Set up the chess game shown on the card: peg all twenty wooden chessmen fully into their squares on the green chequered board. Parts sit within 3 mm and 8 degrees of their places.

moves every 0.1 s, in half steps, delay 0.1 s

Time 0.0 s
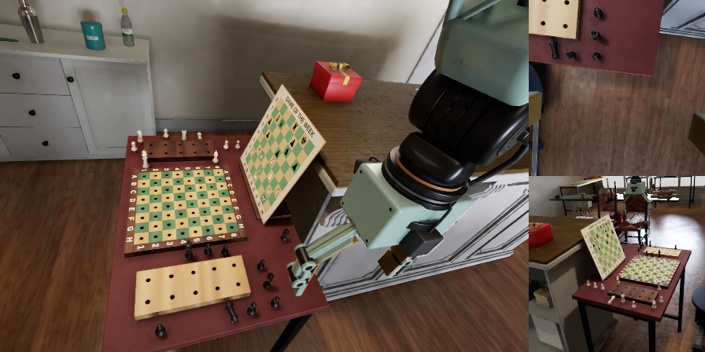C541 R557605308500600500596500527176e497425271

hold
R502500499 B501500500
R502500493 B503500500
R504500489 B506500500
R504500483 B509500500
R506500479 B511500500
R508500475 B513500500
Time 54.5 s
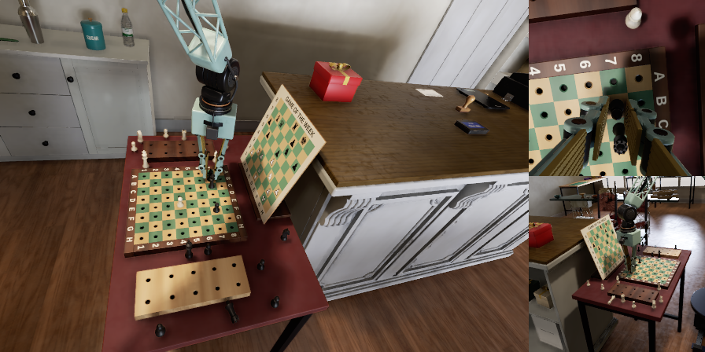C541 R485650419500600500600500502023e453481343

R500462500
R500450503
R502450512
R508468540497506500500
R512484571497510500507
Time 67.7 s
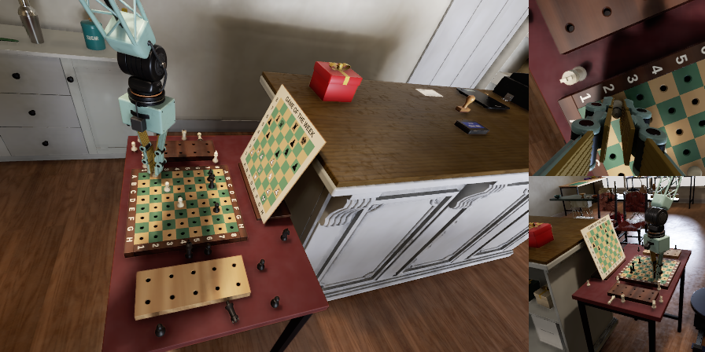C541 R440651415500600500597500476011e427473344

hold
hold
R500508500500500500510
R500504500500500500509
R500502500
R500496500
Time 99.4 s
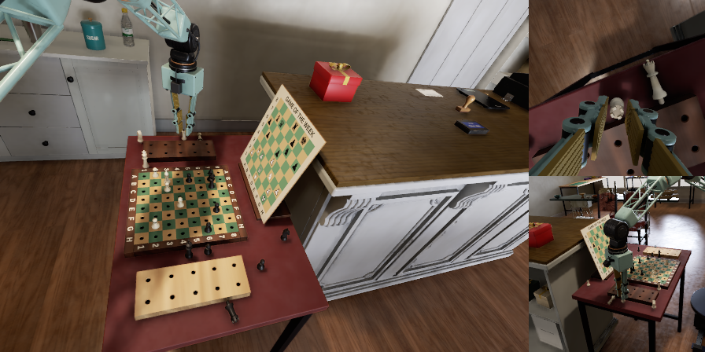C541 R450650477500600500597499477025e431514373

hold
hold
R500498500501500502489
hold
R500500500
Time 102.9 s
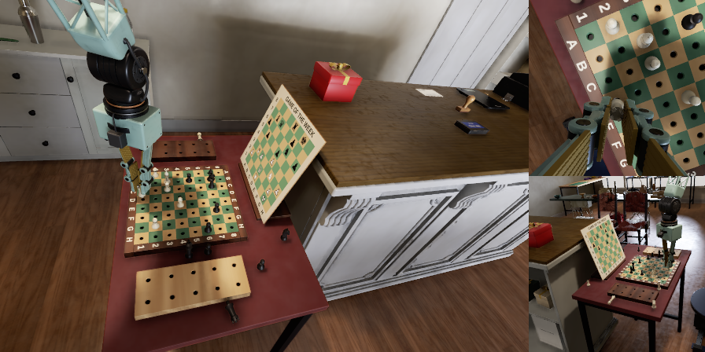C541 R439644388500600500597500477016e426458328

R500526500
R500524500
R500524500
hold
R499512498
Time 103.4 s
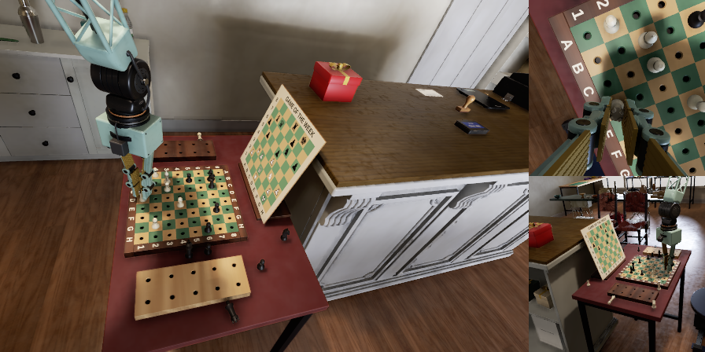C541 R439650388500600500597500477016e427462332

hold
hold
R499508498500500500510
R499504498500500500509
hold
R500498500
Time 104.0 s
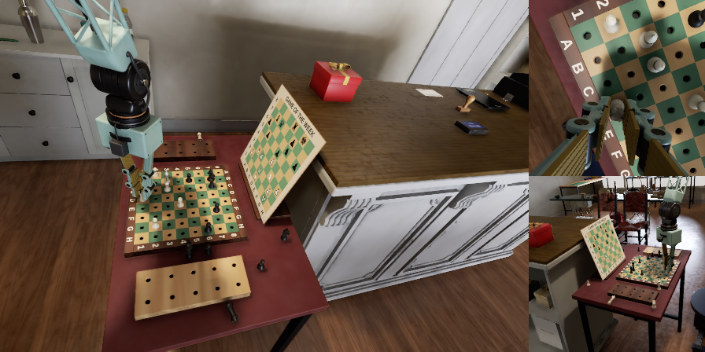C541 R439650388500600500597500476025e427462332

R500482500
R500464500
R498446501
R498436507
R492448531
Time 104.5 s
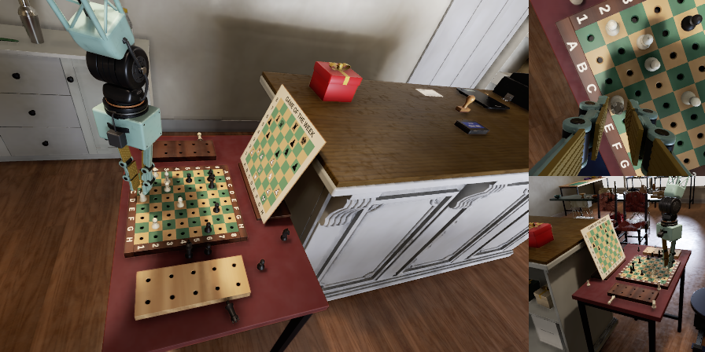C541 R439640388501600501597500477025e425456325

R485470557498500501507
R479492580
R474500590
R472502597
R473502596
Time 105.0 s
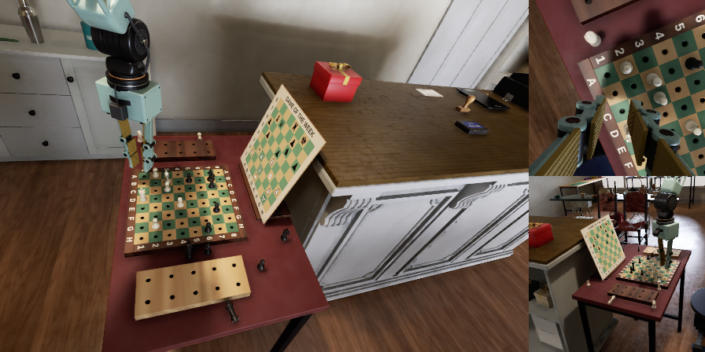C541 R434636406500600499597500476032e422460330

R475502592
R476504583
R482508565
R488510542
R495508519
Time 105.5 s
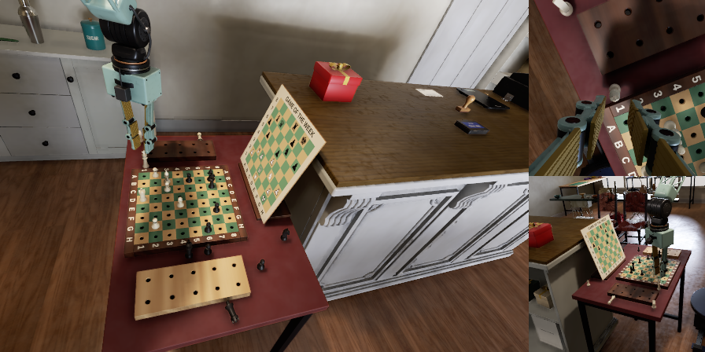C541 R428637426500600498597499477032e418470342

hold
hold
hold
R500516500
R500534500500500500492
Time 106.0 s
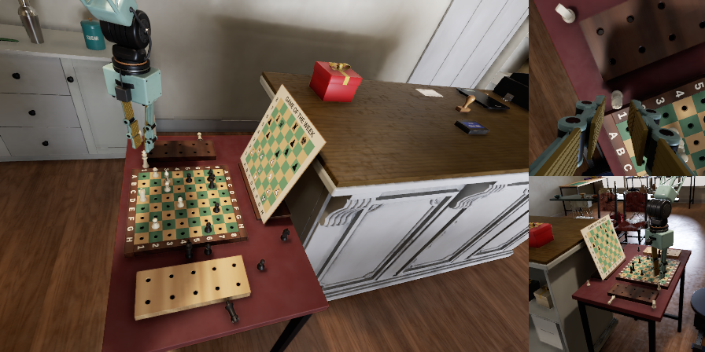C541 R428638428500600500597500477032e418471344

R500550500
R500550500
R500542500
R500530500
hold
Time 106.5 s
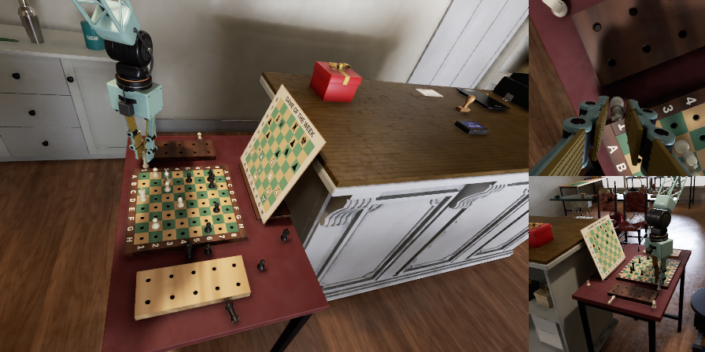C541 R428649428500600499597500477024e419477349

hold
R500500500
R500502500502500499488
hold
R500498500500500500500
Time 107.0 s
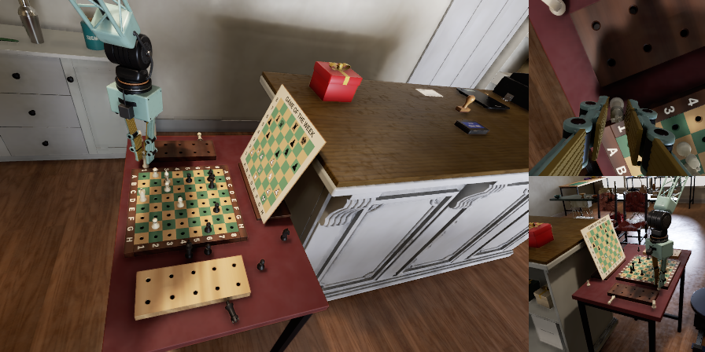C541 R428650428501600500597500476024e419477350

hold
hold
hold
R500498500500500500494
R502480499
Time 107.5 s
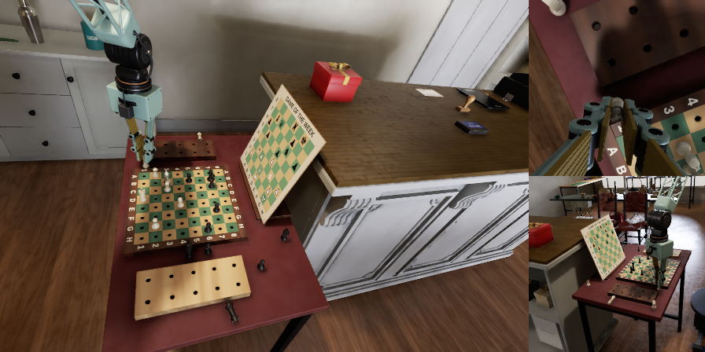C541 R428650428500600500597500477015e419477349

R505458493500502500500
R515436474500506500500
R527428451500512500500
R539440425498518501500
R545462410497522503500
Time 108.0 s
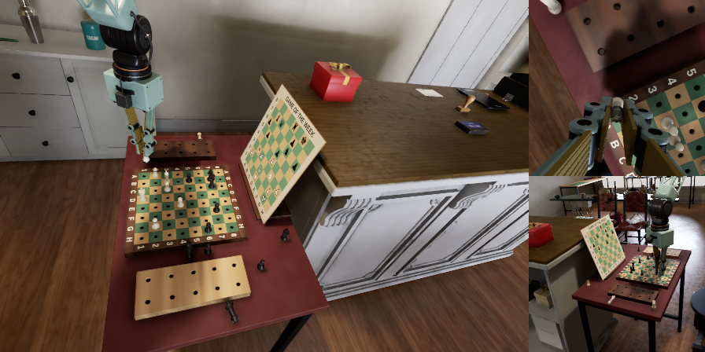C541 R433635418500600502595500469014e421465337

R544486403496524501500
R542494397496524501500
R536500394496524498500
R531500393496524498500
R524500391496524498500
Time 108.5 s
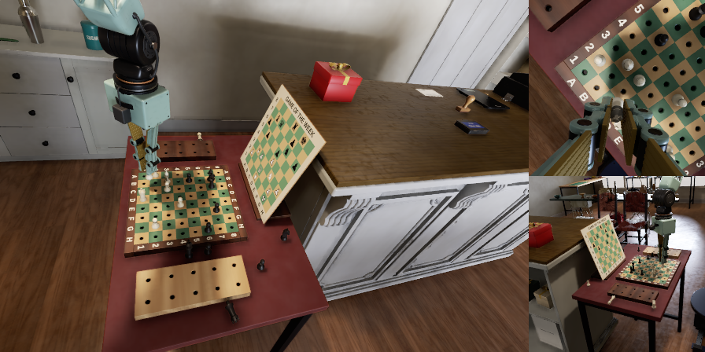C541 R443633394499600502587502451014e426456324

R521502391494524500500
R514502392494524500500
R507504400494522500500
R503506422494516500500
R502510449496510501500
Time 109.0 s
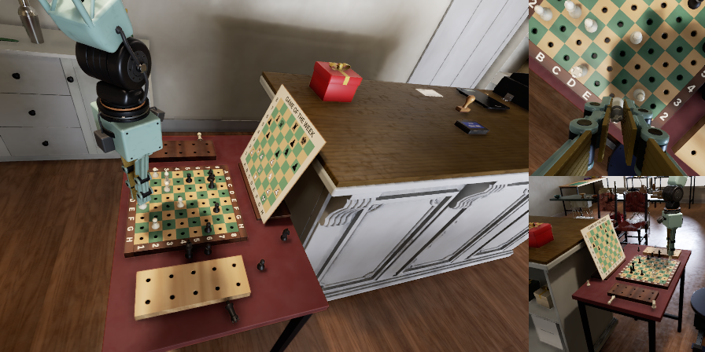C541 R447633365500600502574501433014e429446308

R501508476496506501500
R501504492497502500500
hold
hold
R500516500
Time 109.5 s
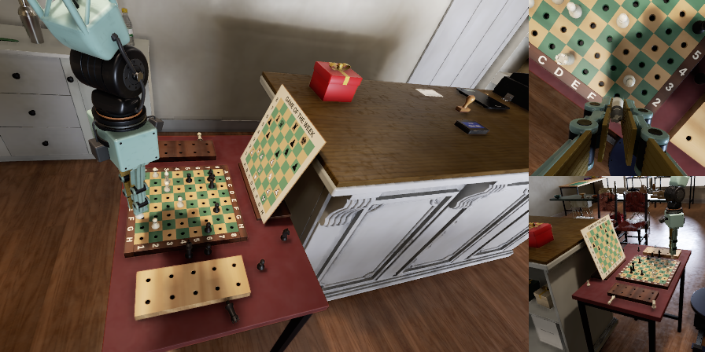C541 R447634362500600500572500431014e430446308

R499532498
R498546501
R499546498
R500540500
R500528500
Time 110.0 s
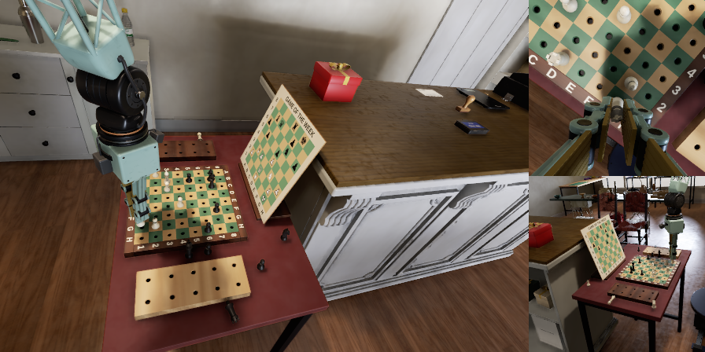C541 R447645362500600500572500431014e432452317

R500522500
R500520500
R500514500
hold
hold
R499508498500500500510
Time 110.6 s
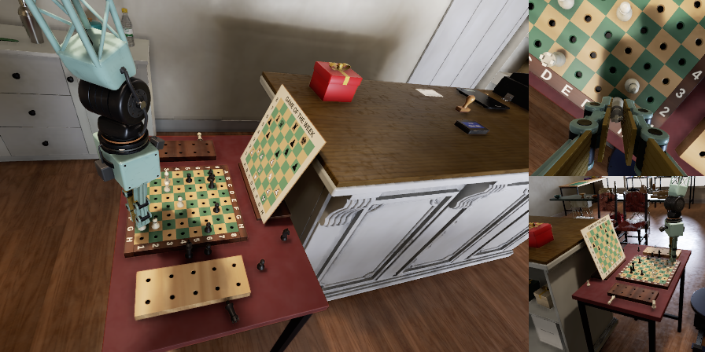C541 R447647362500600500573500431014e433454319

R499504498500500500508
hold
R500500500
R500478500
R500454500
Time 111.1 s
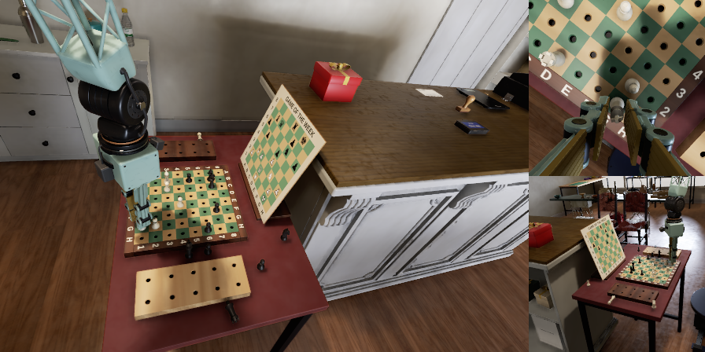C541 R447646362500600500573500431022e433453318

R500430500
R502420499
R509430495
R522454492498496501510
R553478479498488501500
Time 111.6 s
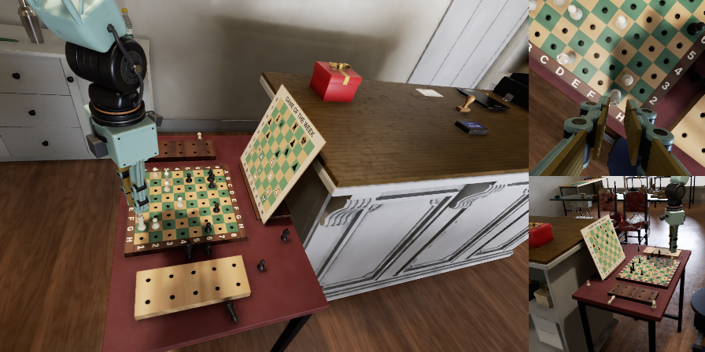C541 R448630361500600501573500431022e429444305

R580494464497482500500
R597506457499480498500
R600514458499480498500
R596524456499480498500
R587534461499482496500
